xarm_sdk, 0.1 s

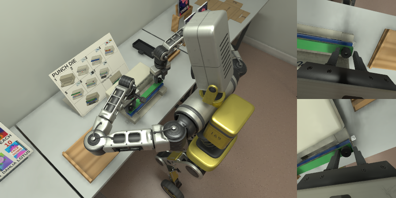R 374 -81 929, 0 0 -100, -18 -98 0, 42. L 363 170 930, -1 1 -100, 0 100 1, 42. Base. Camera -95 520 1863, 38 -41 -83, -74 -68 0
right.set_servo_cartesian([374.1, -81.4, 928.9, 179.8, -0.1, -10.5])
right.set_gripper_position(324)
left.set_servo_cartesian([362.8, 170.2, 929.6, 179.7, -0.5, 179.7])
left.set_gripper_position(325)
base.move(0.0, 0.0, 0.0)

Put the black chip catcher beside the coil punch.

right.set_servo_cartesian([374.1, -81.4, 937.8, 179.8, -0.1, -10.5])
left.set_servo_cartesian([362.8, 170.1, 938.6, 179.7, -0.4, 179.8])
